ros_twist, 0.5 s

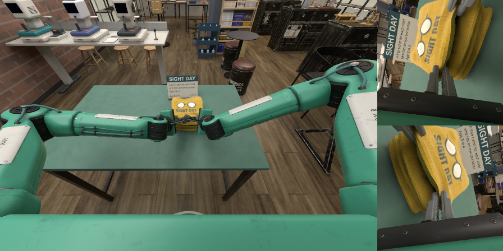R 610 -50 101, 81 20 -55, 57 -11 81, 6. L 603 68 99, 81 -21 -55, -58 -11 -81, 7. Base. Head 0 49. Camera 134 0 579, 66 0 -75, 0 -100 0

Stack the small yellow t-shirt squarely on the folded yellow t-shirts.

right_twist: {linear: {x: -0.009, y: -0.009, z: -0.008}, angular: {x: 0.00, y: 0.02, z: 0.00}}
right_gripper: {position: 0.005}
left_twist: {linear: {x: -0.002, y: -0.008, z: -0.007}, angular: {x: 0.00, y: 0.01, z: 0.00}}
left_gripper: {position: 0.005}
cmd_vel: {linear: {x: 0.000, y: 0.000}, angular: {z: 0.000}}
head: {pan: 0.00, tilt: 0.00}
